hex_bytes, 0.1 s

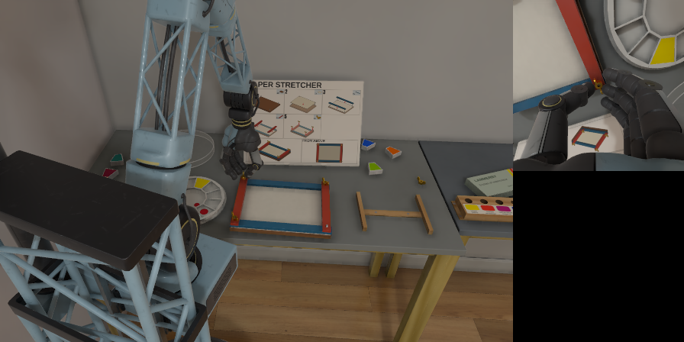R -47 789 999, 0 100 0, -87 0 49, 11, tips 0 -18 176, 30 16 178, 0 16 178, -30 16 179. Base. Camera 864, 0 62 78, 100 0 0

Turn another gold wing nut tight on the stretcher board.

8087F78087FF805A44EE3800800800800800800800800800800800800800800800
